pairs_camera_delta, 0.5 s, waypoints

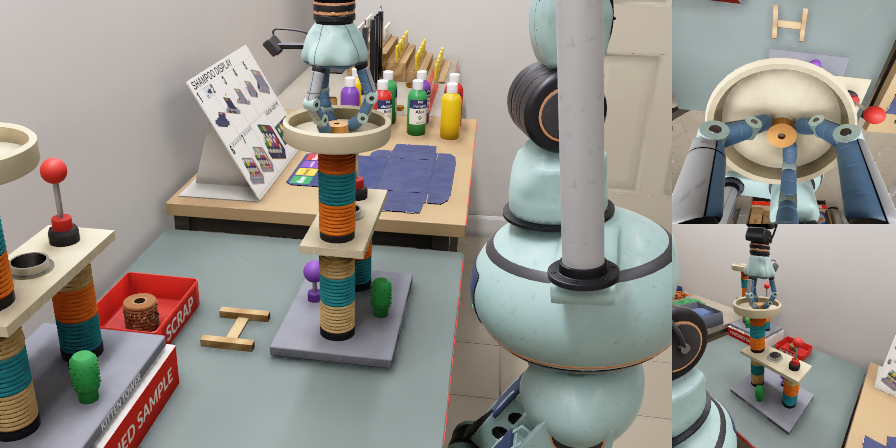R -1 -149 1147, 1 92 40, 59 -33 74, 31, tips 0 -24 144, 16 13 144, -17 18 144. Base. Camera 706, 0 -92 -40

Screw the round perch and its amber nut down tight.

position x=+1 y=+2 z=+0 rotation rx=+0.2 ry=+0.2 rz=-0.1 grip=+47 thumb thumb_x=+0 thumb_y=-23 thumb_z=+2 index index_x=+22 index_y=+7 index_z=+2 middle middle_x=-23 middle_y=+2 middle_z=+3 | base forward=+0 left=+0 turn_left=+0.0
